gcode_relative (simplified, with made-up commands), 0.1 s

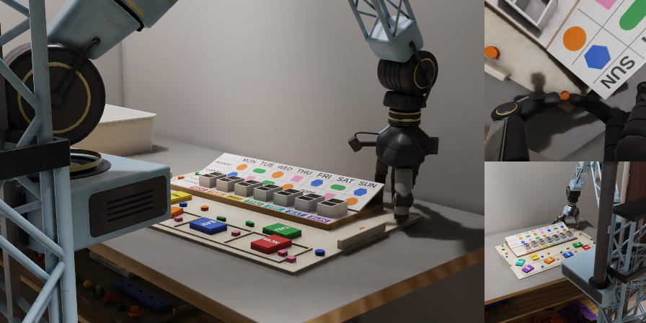R 686 -236 818, 6 4 -100, 86 50 7, 15, tips 0 -21 158, 30 125 157, 0 18 160, -30 125 157. Camera -504 -773 1199, 77 60 -22, 61 -79 0

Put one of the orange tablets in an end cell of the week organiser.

G91 G1 X0.0 Y0.0 Z0.0 A0.0 B0.0 C0.0 S14.9
